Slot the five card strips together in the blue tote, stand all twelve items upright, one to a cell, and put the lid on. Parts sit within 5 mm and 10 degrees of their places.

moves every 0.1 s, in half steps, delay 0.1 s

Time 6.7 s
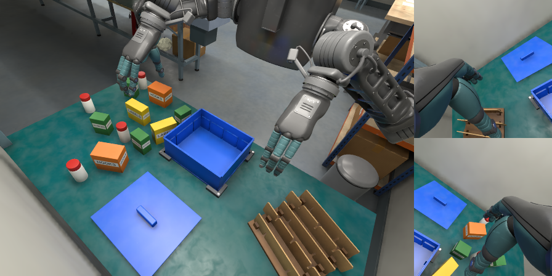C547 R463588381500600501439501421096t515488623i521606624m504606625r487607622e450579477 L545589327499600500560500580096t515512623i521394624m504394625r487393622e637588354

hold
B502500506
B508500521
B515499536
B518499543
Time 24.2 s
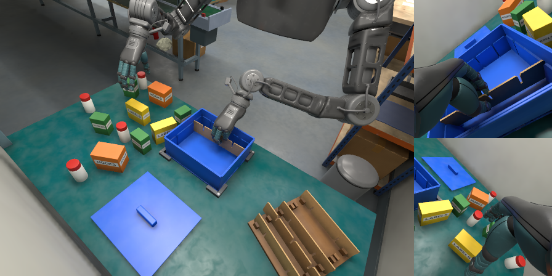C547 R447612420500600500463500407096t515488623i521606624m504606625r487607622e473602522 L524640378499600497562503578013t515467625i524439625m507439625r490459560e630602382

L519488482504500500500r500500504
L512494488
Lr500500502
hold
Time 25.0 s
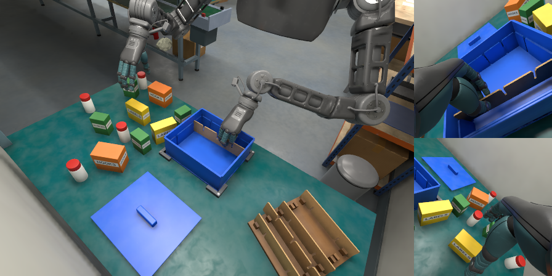C547 R447612420500600500463500407096t515488623i521606624m504606625r487607622e473602522 L527639375499600499562501578005t515463625i524443625m507443625r490460566e633601381

Lt500495500i500505500m500505500
Lt500495500i500505500m500505500
Lt501494498i499502499m499502499
Lt502485494i498505497m499505496r500500498
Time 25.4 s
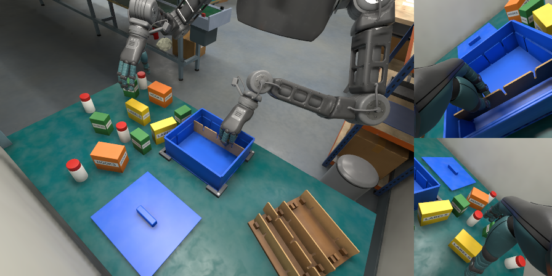C547 R447612420500600500463500407096t515488623i521606624m504606625r487607622e473602522 L527638375499600499562501578000t515461625i524446626m507446626r490460566e633601381

Lt503477490i497509496m499509494r500500497
Lt503477489i498510495m499511494
Lt503478491i498511496r500500497
Lr500500497
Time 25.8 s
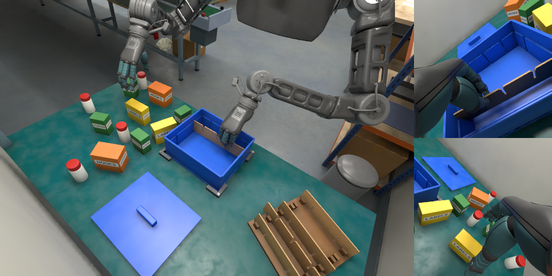C547 R447612420500600500463500407096t515488623i521606624m504606625r487607622e473602522 L527639375499600499562501578000t515459624i523446625m506446625r490460563e633601381

hold
L500508500r500500497
L500518500
L500524500t503478490r500499497e502498499
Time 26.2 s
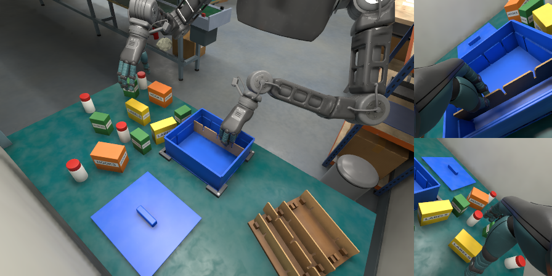C547 R447612420500600500463500407096t515488623i521606624m504606625r487607622e473601522 L527640375499600499562501578000t515459624i523447625m506446625r490460560e634601381

L500522500e501498497
L500514500e500502500
Lr500499499e501502502
L500504500
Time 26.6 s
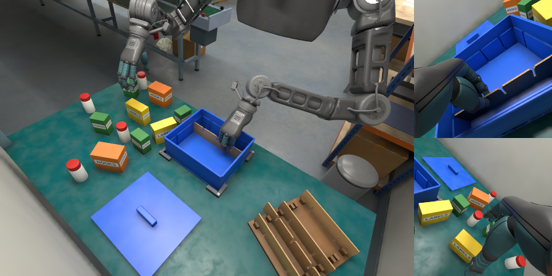C547 R447612420500600500463500407096t515488623i521606624m504606625r487607622e473602522 L527643375499600499562501579000t514459624i523447625m506446625r490459557e634601381

hold
Lt502483493i499507497m500508496r500499499
Lt501494498i500502499m500503499r499500500
Lt500501500i500499500m500499500r500501500
Lt500503500i500497500m500497500r500501501
Lt500504500i500495500m500495500
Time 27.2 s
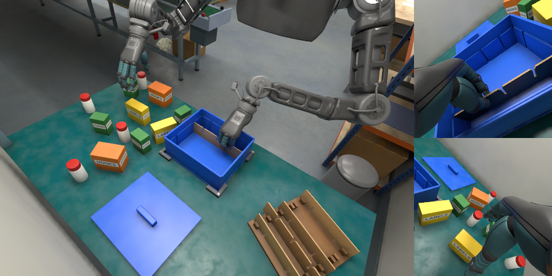C547 R447612420500600500463500407096t515488623i521606624m504606625r487607622e473602522 L527643375499600499562501578000t514461625i524446625m506445625r490458557e634601381

L500500500t500507500i500492500m500492500r500501504
Li500495500m500495500r500501505
Lt501503500r500501506
Lr500500505
